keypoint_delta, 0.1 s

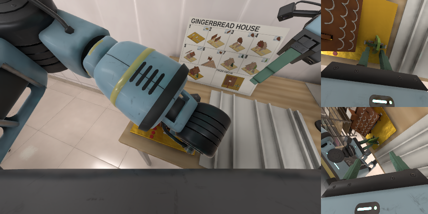R 258 184 227, -57 80 -21, 59 57 57, 84. L 96 368 147, 12 94 33, 94 0 -35, 28. Base. Head 0 54. Camera 432, 0 81 59, 100 0 0

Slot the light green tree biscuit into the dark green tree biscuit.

R500500500 L499498499505499499496500502 B500500500
